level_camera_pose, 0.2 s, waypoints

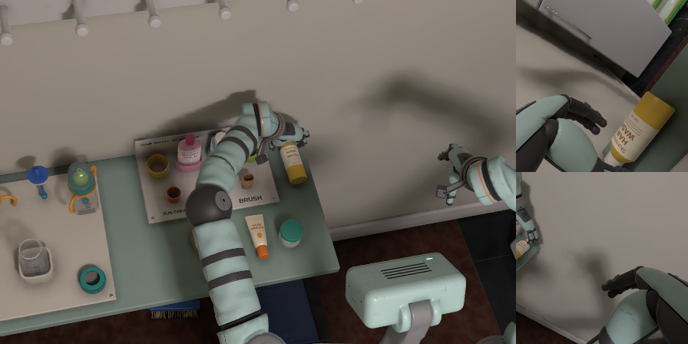R 520 1322 734, 0 100 0, 0 0 100, 81, tips 13 -10 103, 18 89 104, 3 90 105. L 243 1614 964, -4 98 17, -97 1 -26, 54, tips 13 -6 105, 18 -73 106, 4 -73 105. Base. Camera 1682, 9 87 48, 99 -11 0
R630830433500600500500500600081t500500500i500500500m500500500 L561903491496598517403501474054t500500500i500500500m500500500 B500500500

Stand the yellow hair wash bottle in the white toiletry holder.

L564904493498600508404500473055i500499500m500499500
